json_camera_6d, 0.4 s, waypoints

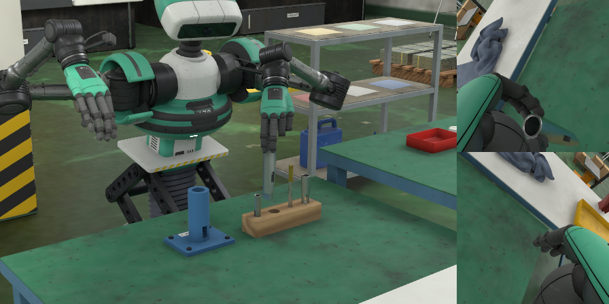R -279 -52 1622, 0 95 30, 61 24 -76, 96, tips 15 -12 123, 21 106 124, 4 106 125, -13 107 122, -28 104 102. L 95 -16 1778, 0 96 29, 4 -29 96, 22, tips 15 -27 124, 25 -62 126, 6 -66 125, -11 -43 56, -22 -42 51. Camera 1534, 0 -95 -30
{"right": {"position": [-0.279, -0.052, 1.622], "rotation": [0.794, -0.183, 0.580, 0.608, 0.236, -0.758], "gripper": 0.096, "thumb": [0.015, -0.012, 0.123], "index": [0.021, 0.106, 0.124], "middle": [0.004, 0.106, 0.125], "ring": [-0.013, 0.107, 0.122], "little": [-0.028, 0.104, 0.102]}, "left": {"position": [0.095, -0.016, 1.778], "rotation": [-0.999, -0.007, 0.039, 0.039, -0.293, 0.955], "gripper": 0.022, "thumb": [0.015, -0.027, 0.124], "index": [0.025, -0.062, 0.126], "middle": [0.006, -0.066, 0.125], "ring": [-0.011, -0.043, 0.056], "little": [-0.022, -0.042, 0.051]}}

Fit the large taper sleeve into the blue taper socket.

{"right": {"position": [-0.279, -0.052, 1.622], "rotation": [0.793, -0.184, 0.580, 0.609, 0.235, -0.758], "gripper": 0.096, "thumb": [0.015, -0.012, 0.123], "index": [0.021, 0.106, 0.124], "middle": [0.004, 0.106, 0.125], "ring": [-0.013, 0.107, 0.122], "little": [-0.028, 0.104, 0.102]}, "left": {"position": [-0.002, -0.049, 1.782], "rotation": [-0.998, -0.015, 0.068, 0.069, -0.293, 0.954], "gripper": 0.008, "thumb": [0.018, -0.047, 0.118], "index": [0.022, -0.052, 0.122], "middle": [0.006, -0.057, 0.122], "ring": [-0.011, -0.043, 0.056], "little": [-0.022, -0.042, 0.051]}}
